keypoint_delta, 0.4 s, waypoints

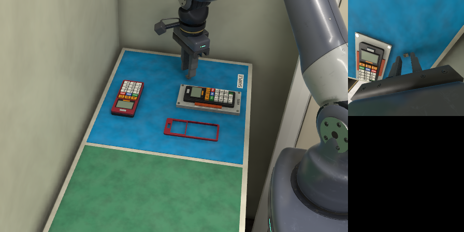R 74 742 1035, 0 100 0, -50 0 87, 26. Base. Camera 772, 3 66 75, 100 -5 0

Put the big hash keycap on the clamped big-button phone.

R501500499500499499500499499 B500500500
